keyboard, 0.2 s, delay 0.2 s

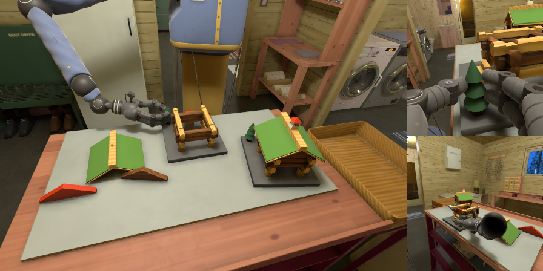R -146 531 758, 98 18 11, 8 14 -99, 20, tips 0 -21 176, 15 18 178, -15 24 178. Base. Camera 617, 3 65 76, 100 -5 0

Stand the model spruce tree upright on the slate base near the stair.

> z2 thumb 0 -8 2 index 0 8 2 middle 0 6 1
